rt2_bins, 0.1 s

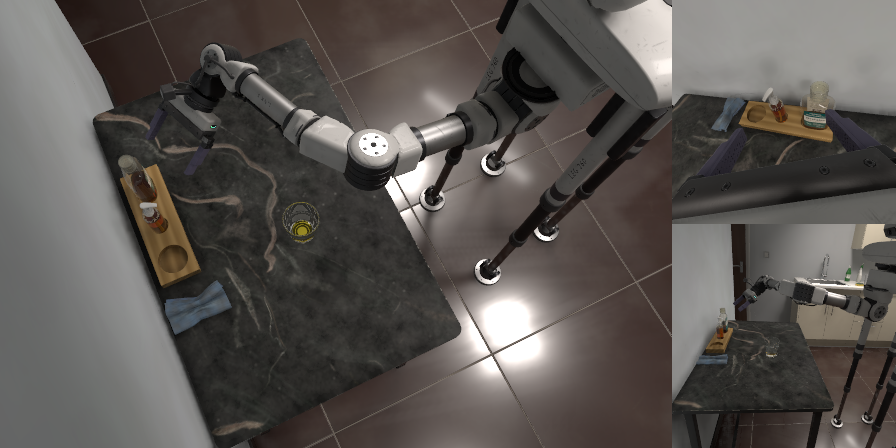R 885 -331 951, 77 20 -61, 25 -97 0, 110. Base. Camera 926 329 2102, -20 -27 -94, -84 55 2

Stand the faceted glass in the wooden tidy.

0 116 141 125 128 128 130 0 128 128 128
